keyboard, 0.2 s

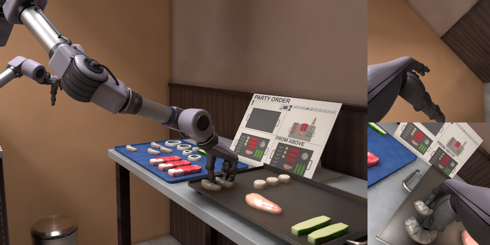R 115 369 1066, 0 100 0, 85 0 52, 29, tips 15 24 124, 22 67 125, 5 69 125, -12 42 58, -27 39 53. L -580 173 1686, -1 88 48, -29 45 -84, 96, tips 15 12 123, 26 -105 124, 5 -106 125, -16 -106 122, -40 -102 103. Base. Camera 1261, 0 17 98, 100 0 0

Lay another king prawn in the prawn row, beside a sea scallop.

R> w1 thumb 0 1 0 ring 0 -1 3 little 0 -1 3
